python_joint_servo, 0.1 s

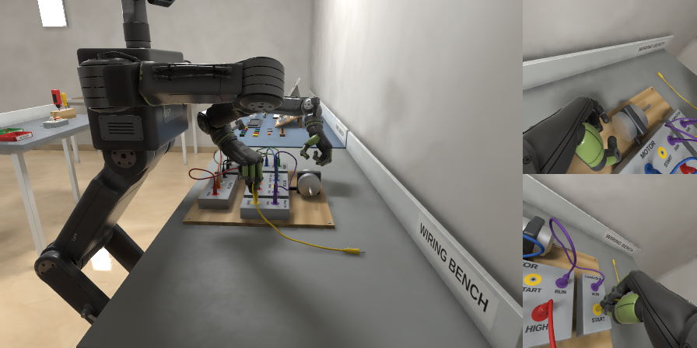R joints 92 4 -116 130 59 -113 158, 326 -57 78, 13 -11 -99, 85 -50 16, 0, tips 15 41 125, 24 47 125, 7 48 126, -10 42 59, -21 40 54. L joints 61 48 -65 81 105 -65 22, 501 169 84, -50 -56 -66, -87 33 38, 14, tips 17 -27 107, 17 -68 108, 6 -44 74, -10 -40 66, -21 -39 60. Torso joints 415. Base. Camera 405 -878 407, -6 94 -33, 100 7 0
right.servo_j([1.609, 0.067, -2.025, 2.268, 1.036, -1.973, 2.761])
right.gripper.move(0.000)
right.move_thumb(0.015, 0.041, 0.125)
right.move_index(0.024, 0.047, 0.125)
right.move_middle(0.007, 0.048, 0.126)
right.move_ring(-0.010, 0.042, 0.059)
right.move_little(-0.021, 0.040, 0.054)
left.servo_j([1.059, 0.841, -1.140, 1.405, 1.828, -1.129, 0.390])
left.gripper.move(0.014)
left.move_thumb(0.017, -0.027, 0.107)
left.move_index(0.017, -0.068, 0.108)
left.move_middle(0.006, -0.044, 0.074)
left.move_ring(-0.010, -0.040, 0.066)
left.move_little(-0.021, -0.039, 0.060)
torso.move(0.415)
base.move(0.000, 0.000, 0.000)

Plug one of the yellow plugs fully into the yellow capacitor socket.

right.servo_j([1.602, 0.067, -2.035, 2.264, 1.031, -1.965, 2.760])
right.move_thumb(0.015, 0.049, 0.123)
right.move_index(0.023, 0.045, 0.124)
right.move_middle(0.006, 0.044, 0.124)
left.servo_j([1.059, 0.840, -1.140, 1.404, 1.828, -1.129, 0.390])
left.move_index(0.017, -0.067, 0.108)
left.move_little(-0.021, -0.039, 0.059)
base.move(0.000, 0.000, -0.001)
